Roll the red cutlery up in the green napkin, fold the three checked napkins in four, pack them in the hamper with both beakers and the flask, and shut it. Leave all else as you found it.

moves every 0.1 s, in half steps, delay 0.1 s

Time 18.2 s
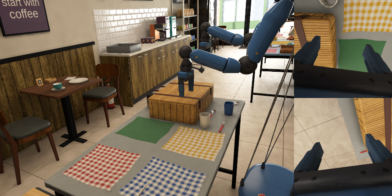C520 R602587685500600500438500421094e669552649 L546608557500600500438500421094e622569541

hold
R502502492
R504508482
R505516466500498500500
R506522450
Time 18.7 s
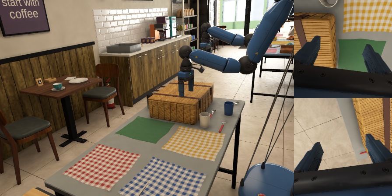C520 R603588683500600500438500421094e670553648 L546608557500600500438500421094e622569541

R510530435500496500500
R512536423500496500500
R512538417500496500500
R512538417500496500500
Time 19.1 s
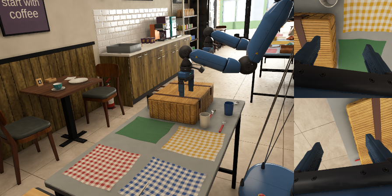C520 R605595667500600500441500420094e675559640 L546608557500600500438500421094e622569541

R512540417500496500500
R514540415498496500500
R514540415498496500500
R512540415500494500500
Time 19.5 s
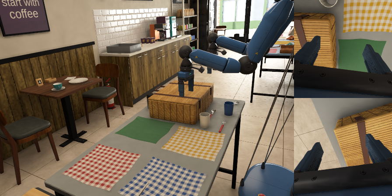C520 R607604649500600500443500418094e681565630 L546608557500600500438500421094e622569541

R514538415
R514536415500496500500
R516534413498496500500
R520532414498496502500
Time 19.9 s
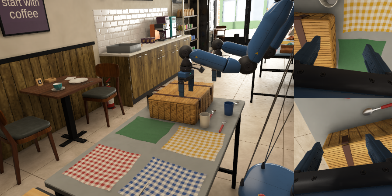C520 R610613630500600501446501416094e687568623 L546608557500600500438500421094e622569541

R522528415500496502500
R524524413500496500500
R524522413498496500500
R527522412498494500500
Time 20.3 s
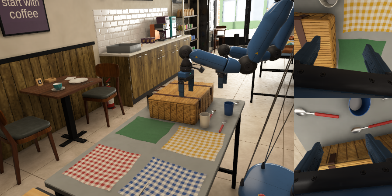C520 R615619610500600501449500414094e693571617 L546608557500600500438500421094e622569541

R525532419
R520548435500498500500
R513558458500498500500
R508560483
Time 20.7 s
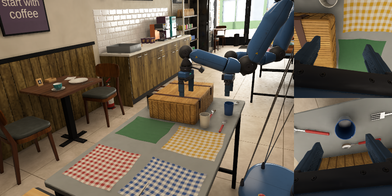C520 R620628594500600501451501413094e697572613 L546608557500600500438500421094e622569541

R503550497
R500534500
R500518500
R500506500
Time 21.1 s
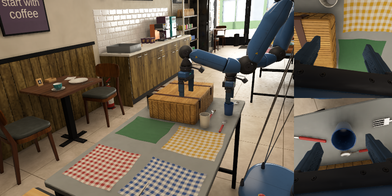C520 R620638593500600500451501413094e697572612 L546608557500600500438500421094e622569541

hold
hold
R500510500
R500522502500500500493
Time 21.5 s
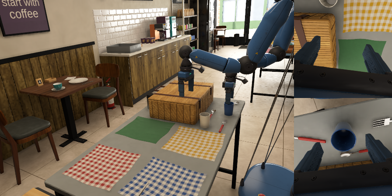C520 R620638593500600500451500413094e697572612 L546608557500600500438500421094e622569541

R500534500
R500544500500500500488
R500548500
R498546500500500502486
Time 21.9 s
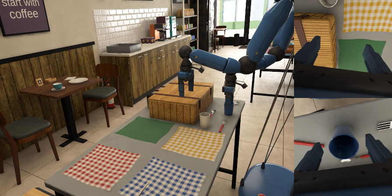C520 R620647593500600500451501413087e696571612 L546608557500600500438500421094e622569541

R500536500
R500522500
R500510500
hold
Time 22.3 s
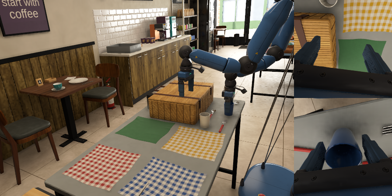C520 R620654593500600500451500413080e694571612 L546608557500600500438500421094e622569541

hold
R500500500500500500497
R500500500500500500497
hold
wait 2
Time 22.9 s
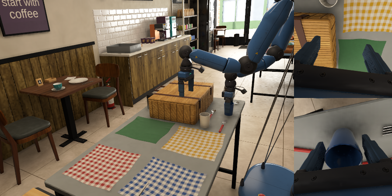C520 R620654593500600500451500413078e694571612 L546608557500600500438500421094e622569541

R502498498500500500497
hold
R500500500500500500497
hold
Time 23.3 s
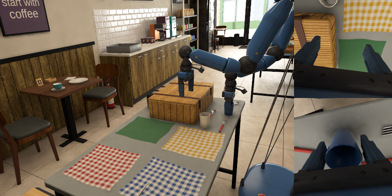C520 R620654593500600500451500413071e694571611 L546608557500600500438500421094e622569541

R500500500500500500497
hold
R500498500500500500497
hold
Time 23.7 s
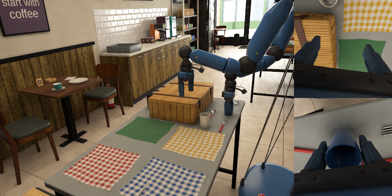C520 R620654593500600500451500413065e694571611 L546608557500600500438500421094e622569541

R500500500500500500497
hold
R500500500500500500497
hold
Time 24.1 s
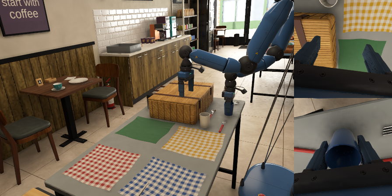C520 R620654593500600500451500413060e694571611 L546608557500600500438500421094e622569541

R500498500500500500497
hold
R500500500500500500497
R502500500500500500497
R500498500500500500497
R500498500500500500497
R500500500500500500497
R500500500500500500497
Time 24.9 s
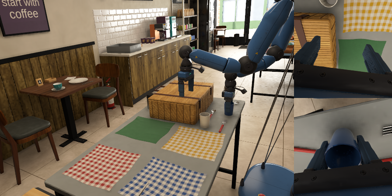C520 R620654593500600500451500413060e694571611 L546608557500600500438500421094e622569541

R500496500500500500497
R500486500500500500497 L506500499500496500500
R500472500500500500497 L511502498500490500496
R502454500500500500497 L517504497500484500500
R504438501500500500497 L523506499500480500492
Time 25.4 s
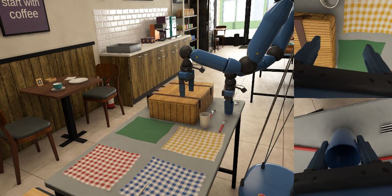C520 R620651593500600500451500413059e695571612 L547608557500600500441500419094e623569541

R507424506500500500497 L529508498500474500500
R511416515500500500497 L531508496500468500488
R526426534500502500497 L533510497500468500500
R540444553500504498497 L533510497500468500495
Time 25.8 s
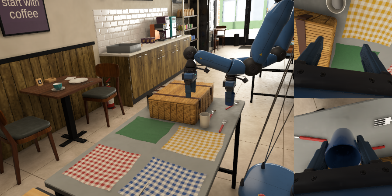C520 R622633595499600500451500413059e702573614 L554610556500600500461500408082e631572540

R551464568500506498497 L533510499500468500500
R556476575500506500497 L535510499500468500496
R557482578500506500497 L535510497500468500500
R555484577500506498497 L533508497500468500496
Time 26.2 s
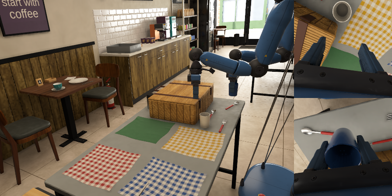C520 R632625608499600500448499415059e711575618 L561612556500600500482500402073e636573539

R556484575500504498497 L531510496500468500500
R556484575502504498497 L532510494500468500496
R555484577502506500497 L534510495500466500500
R555484577500506500497 L533510497500466500496
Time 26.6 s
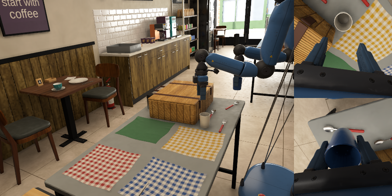C520 R644622625500600500445500417059e723576619 L568615555500600500507500400065e644575537

R558484576500506498497 L533510499500468500500
R558484576502506498497 L533510497500468500496
R558486576502506500497 L533510497500468500500
R558486576502506500497 L533510497500468498495
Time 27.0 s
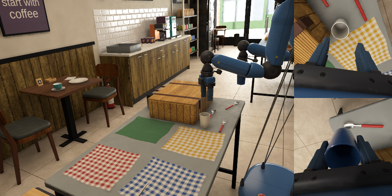C520 R657618642500600499441499419059e731575616 L575617554500600500532500405057e651576535

R558488576502506498497 L533510497500468500500
R560492576500508498497 L533512497500468500496
R562494574500508498497 L533514497500468500500
R562494574502508498497 L533516497500468500496
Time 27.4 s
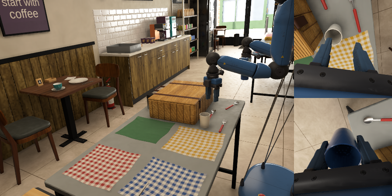C520 R670615658499600499437499422059e732575612 L583619554500600500555500416048e659576534

R564496573502508498497 L533520497500468500500
R565498571500510498497 L531524496500468500495
R565500571500510498497 L531534496500468500500
R566502573502510500497 L531548496500468500497
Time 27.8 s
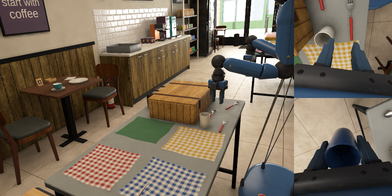C520 R684614674500600499432499426059e729575611 L590624553500600500574500433039e666575531

R565502571502510500497 L527566498500474500500
R563500569500510498497 L521580498500480500500
R557500561500508498497 L515576499502486500500
R544500552502506498497 L511562498502492500500
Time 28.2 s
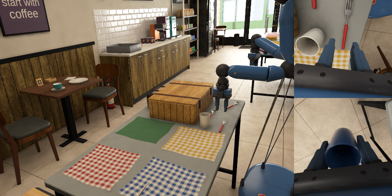C520 R698614689499600499427499432059e724576616 L596638552500600500586500449036e672574529

R531500537502504498497 L506544499500494500500
R522500523500504498497 L502528498500496500497
R512500511500502498497 L500512498
R503498503500500500497 L502504498500500500497
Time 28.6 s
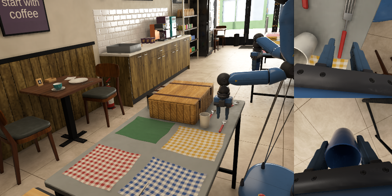C520 R705614697500600500425500434059e723576622 L597649552500600500589500454036e672574529

R500500500500500500497 L500500500500500500497
R500500500500500500497
R500500500500500500497 L500498500
R500498500500500500497
R500498500500500500497
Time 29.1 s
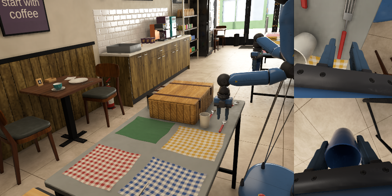C520 R706614698500600500424500434059e723576622 L598649552500600500589500454033e672574529

R500498500500500500497
R500500500500500500497
R500500500500500500497 L500502500
L500510500
L500518500
R500498500500500500497 L500528500
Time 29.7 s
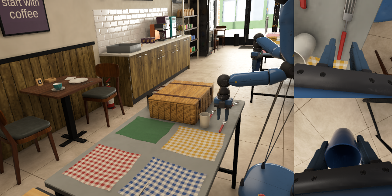C520 R706614698500600500424500434059e723576622 L598651552500600500589500454033e672574529

R500498500500500500497 L500534500
R500500500500500500497 L500538500
R500500500500500500497 L500536500
L500528498
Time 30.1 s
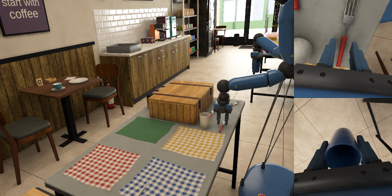C520 R706614698500600500424500434059e723576622 L598659552500600500589500454033e670575530

L500518498
R500498498500500500497 L500510500
R500498498500500500497
R500500500500500500497
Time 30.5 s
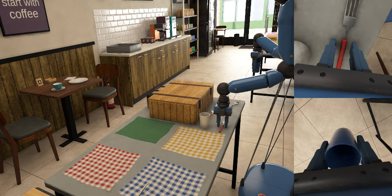C520 R706614698500600500424500434059e723576622 L598662552500600500589500454033e669575530

hold
L502504500500500500492
hold
hold
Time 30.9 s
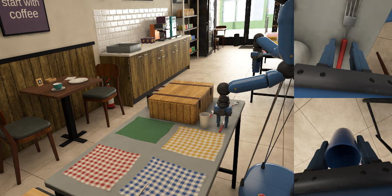C520 R706614698500600500424500434059e723576622 L598662552500600500589500454032e669575530

L502504500500500500492
R500498500500500500497
R498498500500500500497 L500504500500500500492
R498498500500500500497
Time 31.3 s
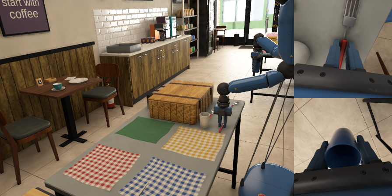C520 R706614698500600500424500434059e723576622 L598662552500600500589500454013e669575530

R498500500500500500497 L500504500500500500496
R500500500500500500497
L500504500500500500496
hold
hold
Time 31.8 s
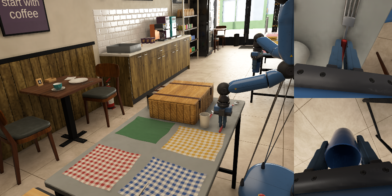C520 R706614698500600500424499434059e723576622 L598662552500600500589500454011e669575530

R498498500 L500490500
L500476498
R500498500500500500497 L500456498
L499442496
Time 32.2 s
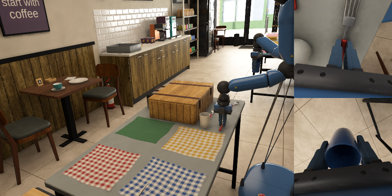C520 R706614698500600500424500435059e723576622 L598658552500600500589500454011e670575530

L494428491
L489418483
L484414478
L483414476
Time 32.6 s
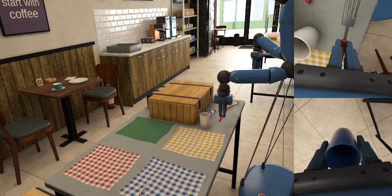C520 R706614698500600500424499435059e723576622 L596642549500600500589500454011e673574530

L483412474
L485416476
L486428479
L489440483
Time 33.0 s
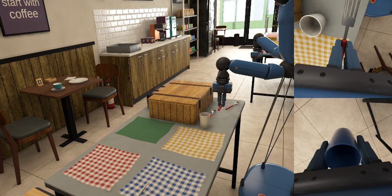C520 R706614698500600500424499435059e723576622 L592623544500600500589500454011e672574532

L492456488
R500500500500500500497 L494472491
R500500500500500500497 L497486495
hold
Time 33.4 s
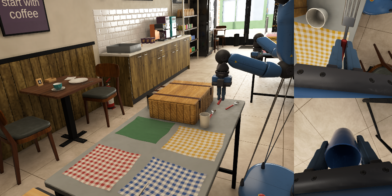C520 R706614698500600500424499435059e723576622 L591614542500600500589500454011e668575533

R500498500500500500497
R500498500500500500497
R500498500502500500497
R500500498502500500497
R500500498
hold
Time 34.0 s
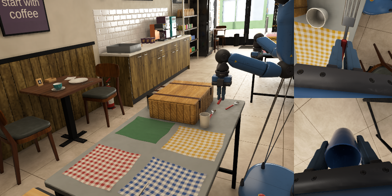C520 R706614698500600500424500435059e723576622 L591614542500600500589500454011e668575533

hold
B500503497
R500498500498500500497 B500511489
R498498498500500500497 B500523478
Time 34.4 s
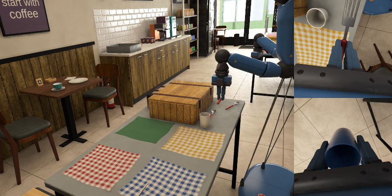C520 R707614697499600500424500435059e723576621 L590614542500600500588500453011e668575533

R497496495500500498497 B501535468
B502543460
B502548455
R495498495502500500500 B502549453
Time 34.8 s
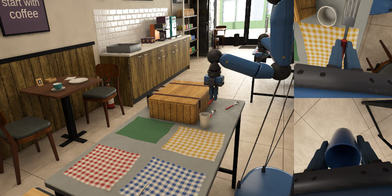C520 R710614684500600499418500443059e719576610 L578614542500600500583500444011e656575526

B502548455
B502542459
B502534466
B501524476
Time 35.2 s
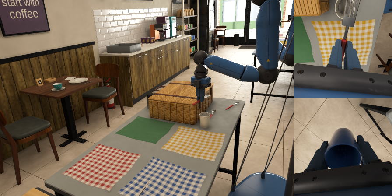C520 R712614667500600500411500455059e711576591 L562614544500600500575500434011e637575517

B500513487
hold
hold
hold
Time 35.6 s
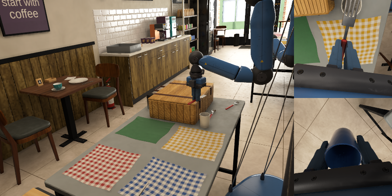C520 R712614663500600500409500458059e708576586 L558614545500600500573500431011e630575515

R502500502
hold
R495496497500500498497
R497498497500500500497
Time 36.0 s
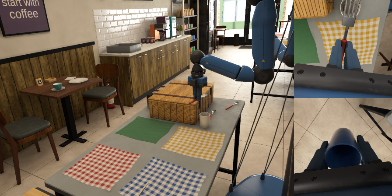C520 R713614664500600500409500458059e708576586 L559614545500600500573500431011e631575516

hold
R504500501500500500500
hold
hold
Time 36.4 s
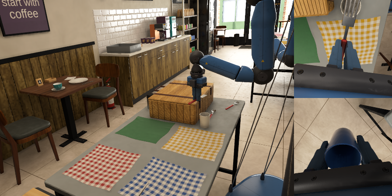C520 R713614663500600500409500458059e708576586 L559614545500600500573500431011e630575515

hold
hold
R498498500500500500497 L485502501500498500500
R500498500500500500497 L471504502500496500500
